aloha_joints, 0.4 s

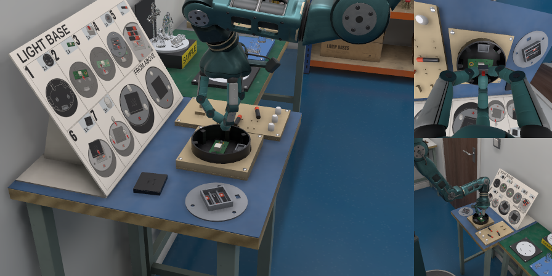R joints 16 20 75 -28 -111 -72, 446 -129 901, 6 16 -98, 66 74 16, 8, tips 0 -17 152, 16 9 152, -2 1 145. Torso joints 821. Base. Camera 485 824 1424, -1 -86 -51, -100 1 0
[0.281, 0.357, 1.314, -0.488, -1.932, -1.265, 0.06, 0.000, -0.017, 0.152, 0.016, 0.009, 0.152, -0.002, 0.001, 0.145, 0.821, 0.000, 0.000, 0.000]

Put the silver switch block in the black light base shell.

[0.277, 0.369, 1.171, -0.450, -1.966, -1.161, 0.00, 0.000, -0.006, 0.147, 0.001, 0.000, 0.144, -0.002, 0.001, 0.145, 0.821, 0.000, 0.000, 0.000]
